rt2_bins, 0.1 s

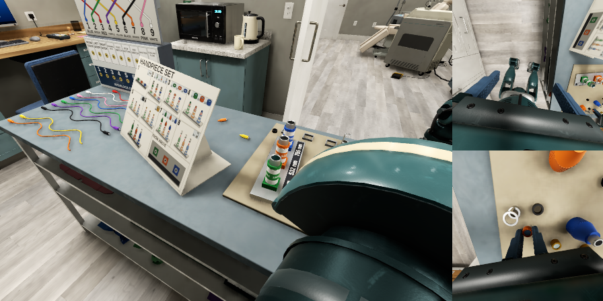R -10 -714 28, 0 -1 -100, 87 49 0, 19. L 352 7 401, 0 0 -100, 0 -100 0, 110. Base. Head -47 38. Camera 88 -63 454, 54 -58 -62, -73 -68 0

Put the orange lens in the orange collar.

0 128 128 131 128 128 128 223 128 128 128 128 128 128 0 128 128 128 128 128
